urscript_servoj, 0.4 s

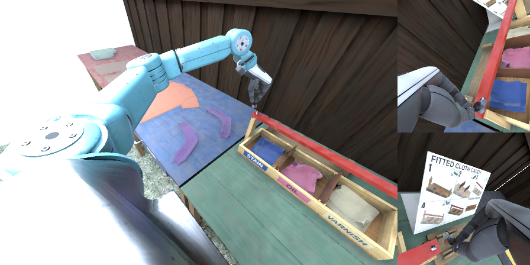R joints 84 26 -58 74 30 -114 85, 622 -279 1068, 0 -1 -100, 50 -87 1, 0, tips 16 39 124, 17 53 125, 6 44 65. L joints 91 51 -72 79 91 -66 -12, 603 292 1065, 0 0 -100, -80 60 0, 0, tips 15 -40 124, 16 -54 126, 6 -45 64. Torso joints 316. Base. Head 49 45. Camera 118 64 1374, 46 53 -71, 76 -65 0
servoj([1.4739, 0.4500, -1.0197, 1.2878, 0.5319, -1.9833, 1.4877]) # right
rq_move(255) # right
set_thumb([0.016, 0.039, 0.124]) # right
set_index([0.017, 0.053, 0.125]) # right
set_middle([0.006, 0.044, 0.065]) # right
servoj([1.5880, 0.8946, -1.2538, 1.3721, 1.5844, -1.1590, -0.2030]) # left
rq_move(255) # left
set_thumb([0.015, -0.040, 0.124]) # left
set_index([0.016, -0.054, 0.126]) # left
set_middle([0.006, -0.045, 0.064]) # left
set_torso([0.316])
set_base([0.000, 0.000, 0.0000])
set_head([0.8636, 0.7892])

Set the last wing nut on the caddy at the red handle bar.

servoj([1.4732, 0.4515, -1.0180, 1.2895, 0.5331, -1.9826, 1.4877]) # right
set_thumb([0.016, 0.045, 0.122]) # right
set_index([0.017, 0.049, 0.124]) # right
servoj([1.5893, 0.8940, -1.2546, 1.3728, 1.5829, -1.1602, -0.2013]) # left
set_thumb([0.016, -0.047, 0.122]) # left
set_index([0.017, -0.046, 0.123]) # left
set_base([0.000, -0.001, -0.0012])
